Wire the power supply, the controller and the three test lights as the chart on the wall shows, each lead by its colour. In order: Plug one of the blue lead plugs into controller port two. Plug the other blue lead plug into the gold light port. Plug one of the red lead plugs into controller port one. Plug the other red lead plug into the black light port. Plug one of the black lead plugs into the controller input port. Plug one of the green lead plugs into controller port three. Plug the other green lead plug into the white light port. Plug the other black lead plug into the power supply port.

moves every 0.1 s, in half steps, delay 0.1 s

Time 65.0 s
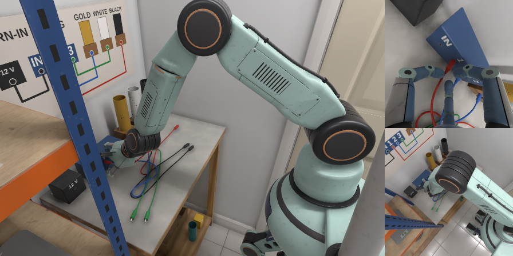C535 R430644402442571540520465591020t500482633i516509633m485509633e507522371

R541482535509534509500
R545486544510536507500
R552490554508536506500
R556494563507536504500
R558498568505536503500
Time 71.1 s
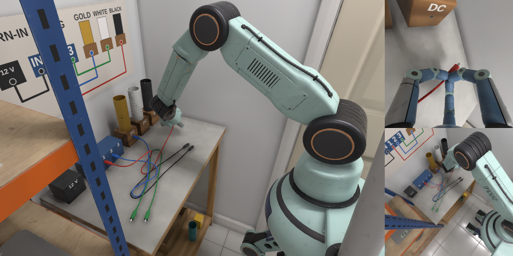C535 R480646471508571570590465526001t500491633i505503630m491507633e515527399

R496482503513468500500
R496482505511466501500
R495482506510466503500
R496486507508466502500t500509494i492495494m511492491
R496490507506464501500i493495495
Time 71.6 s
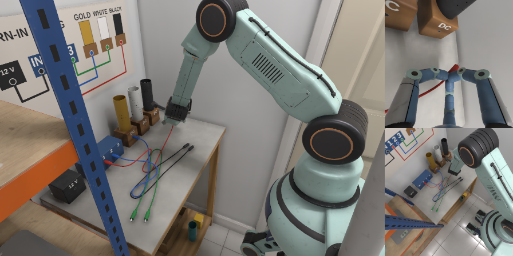C535 R479640472484562577579461548001t500491633i505503630m491507633e519522400

R494496508502464501500
R493500510500464500500i492495494
R493506510498464499500t500510493i491494493m513491489
R493510510496464498500t500511492i489493492m514490488
R494516508495464497500t500512491i489493491m515490487
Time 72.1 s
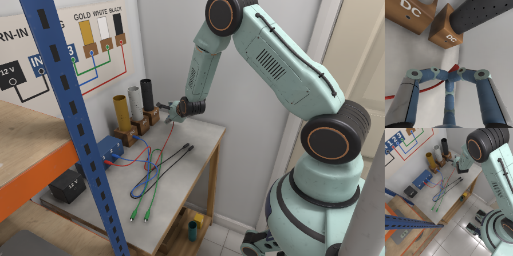C535 R477640474460561568559460570001t500491633i505503630m492506633e525520405

R492518507494464495500
R492518507493466492500
R493518510491466491500
R494516508491466491500
R495512506492468489500
